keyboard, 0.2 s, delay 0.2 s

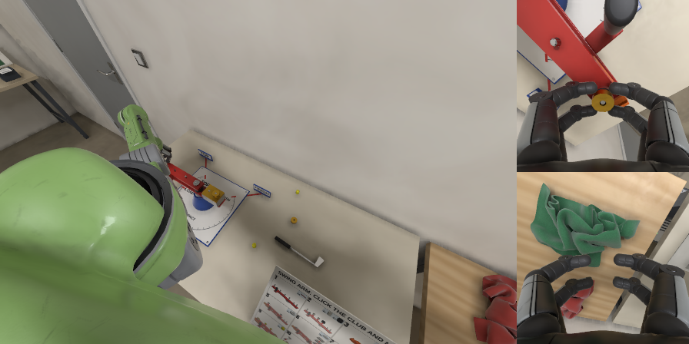R 653 652 -235, 0 100 0, -98 0 21, 28, tips 18 -22 130, 18 22 130, -18 22 130, -18 -22 130. L -461 685 584, 0 100 0, -95 0 -32, 14, tips 18 15 131, 18 -15 131, -18 -15 130, -18 15 130. Base. Camera 847, 0 79 61, 100 0 0

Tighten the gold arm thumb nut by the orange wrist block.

L> q24
